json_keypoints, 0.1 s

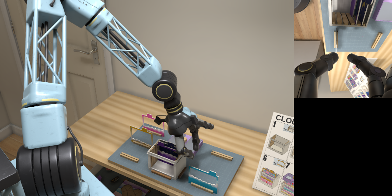R 568 -6 977, 21 -28 -94, 94 34 11, 21, tips 0 -23 176, 30 122 159, 0 21 178, -30 122 159. Base. Camera -124 -613 1767, 54 66 -53, 76 -65 -4
{"arm": {"points": [543.2, 28.2, 1088.9, 549.5, -12.8, 974.4, 587.5, 1.0, 978.8], "thumb": [0.0, -23.2, 176.1], "index": [30.3, 122.2, 159.3], "middle": [0.0, 20.8, 178.3], "ring": [-30.3, 122.2, 159.3]}, "base": [0.0, 0.0, 0.000]}

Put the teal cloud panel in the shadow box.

{"arm": {"points": [546.5, -17.7, 1082.9, 552.9, -60.0, 968.9, 591.5, -46.0, 973.4], "thumb": [0.0, -23.3, 176.1], "index": [30.3, 125.0, 156.4], "middle": [0.0, 21.1, 177.8], "ring": [-30.3, 125.0, 156.4]}, "base": [0.1, 0.0, 0.000]}
